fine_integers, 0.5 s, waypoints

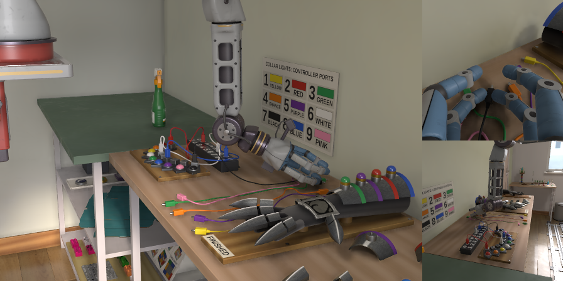R 819 -147 38, 77 -47 -42, -52 -85 0, 26, tips 18 -21 147, 18 21 147, -18 6 142, -18 -16 147. Base. Camera 81 -1144 451, 39 88 -26, 92 -40 1
81884,-14655,3815,23372,-6640,14915,2603,1842,-2080,14670,1842,2123,14658,-1842,562,14248,-1842,-1616,14689,0,0,0

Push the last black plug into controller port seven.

82278,-15086,3053,24527,-4605,15720,2600,1842,-2080,14665,1842,2134,14730,-1842,-787,13533,-1842,-122,14098,0,-19,1
